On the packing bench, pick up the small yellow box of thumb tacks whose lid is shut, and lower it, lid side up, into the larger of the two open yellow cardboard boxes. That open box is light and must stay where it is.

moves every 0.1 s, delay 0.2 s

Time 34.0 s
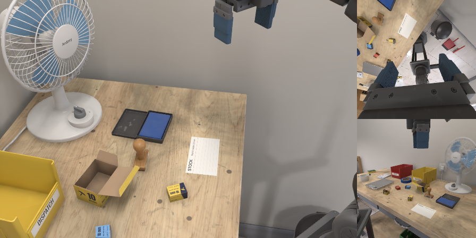C541 R526584404500600500582500557094

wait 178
R497503497500498500500
R494508494500496500494
R488515488500491500500
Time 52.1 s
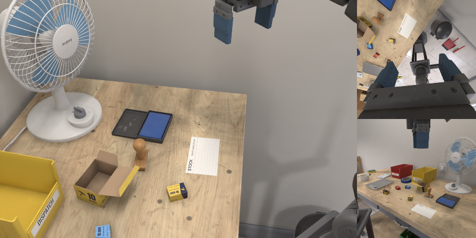C541 R526584403500600500582500558094

R483522482500486500484
R478529477500480500500
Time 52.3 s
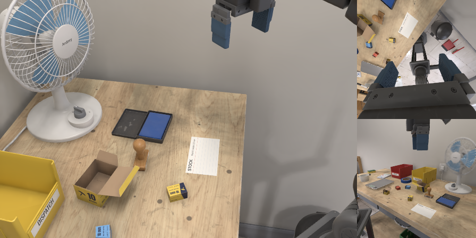C541 R525586402500600500579500561094

R476534475500476500485
R475537474500473500500
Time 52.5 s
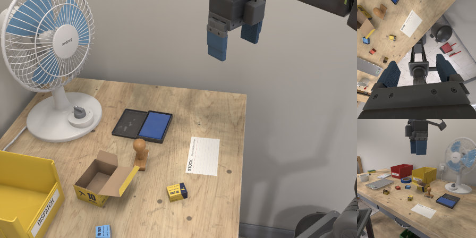C541 R521591398500600500572500570079

R475538475500472500489
R476539475499471500500
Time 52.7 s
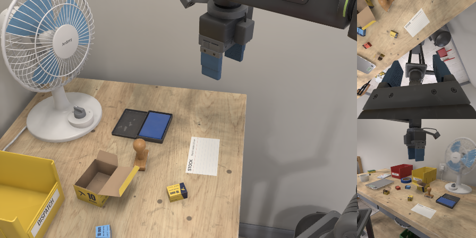C541 R515599392500600500557499582069

R477540476499471500488
R478541477500471501500
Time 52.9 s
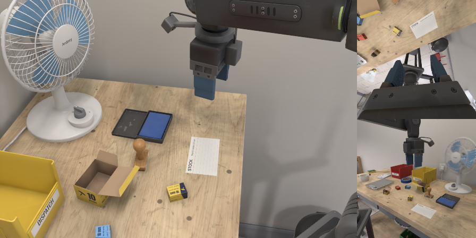C541 R510607387501600501539499592059

R479542479500472501497
R481543480500473500500
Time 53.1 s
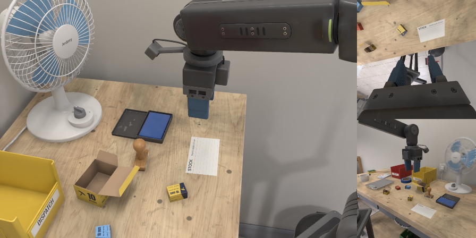C541 R505616382501600500518500598048

R483545482500475500500
R485547484500479500500
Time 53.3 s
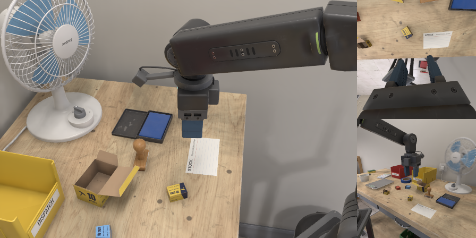C541 R501625377500600500498500600047

R487547487499484500500
R491543491499491500500
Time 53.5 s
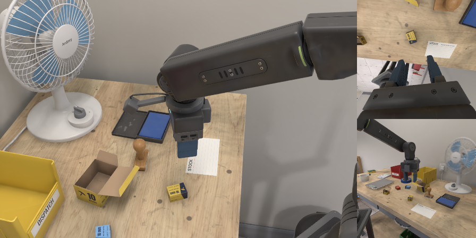C541 R498632375500600500484500599047

R495537495500497501500
R498526497
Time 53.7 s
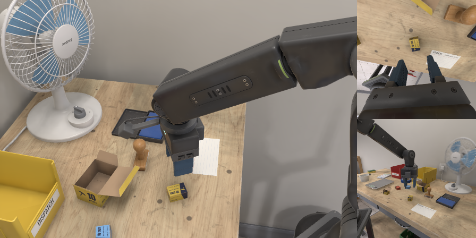C541 R495645371501600500470500595047

R499516499
R500507500500500500500
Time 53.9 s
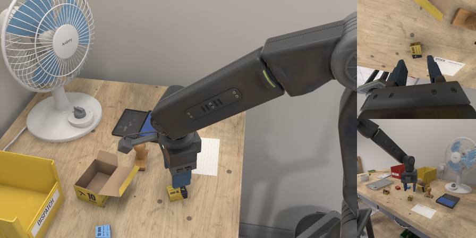C541 R494652370500600500468500595047

R500502500
hold
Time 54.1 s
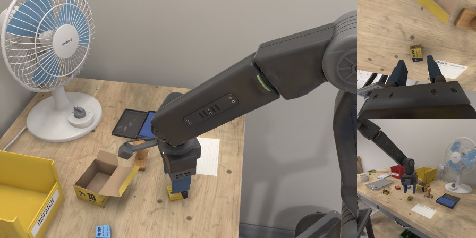C541 R494655370500600500468500595047

hold
hold
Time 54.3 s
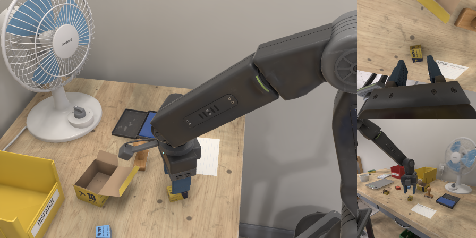C541 R494655370500600500468500595047

hold
hold
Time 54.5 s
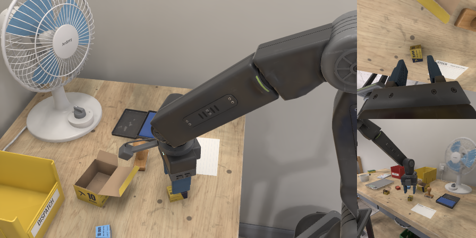C541 R494655370500600500468500595047

hold
hold
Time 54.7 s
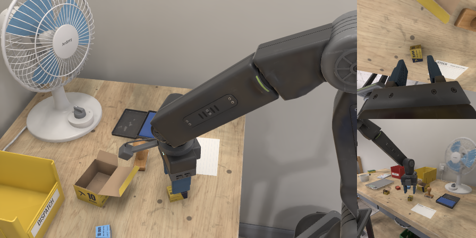C541 R494655370500600500468500595047

hold
hold
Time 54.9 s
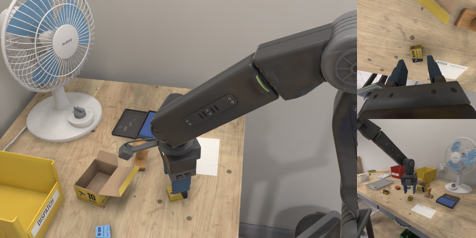C541 R494655370500600500468500595047

hold
hold
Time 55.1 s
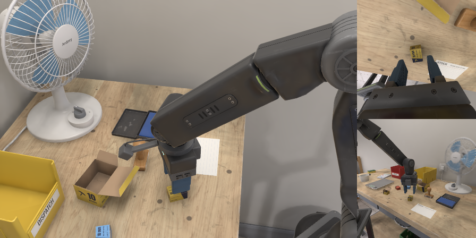C541 R494655370500600500468500595047

hold
hold
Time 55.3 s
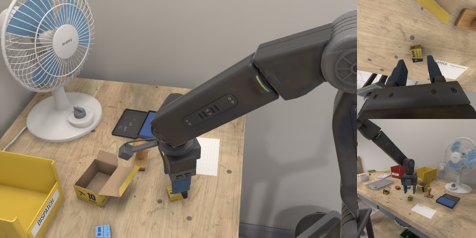C541 R494655370500600500468500595047

hold
hold
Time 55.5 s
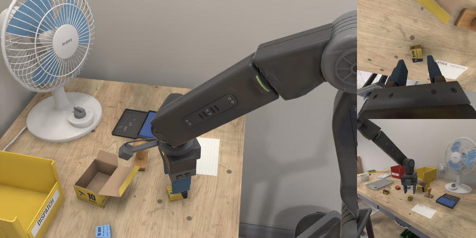C541 R494655370500600500468500595047

hold
hold
